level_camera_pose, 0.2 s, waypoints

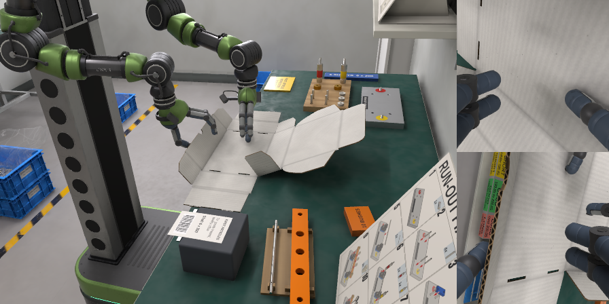R -108 547 1014, 66 75 8, 74 -66 10, 61, tips 0 -43 146, 12 36 146, -12 35 146. L 18 575 1066, -6 75 -66, 7 67 74, 55, tips 0 37 146, 12 -35 147, -12 -35 147. Base. Camera 1417, -3 51 86, 100 7 0
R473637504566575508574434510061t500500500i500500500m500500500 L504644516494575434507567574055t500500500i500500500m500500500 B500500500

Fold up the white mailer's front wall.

R479634502561579507578439510046t500511499 L504646517494575434507567574079t500524499
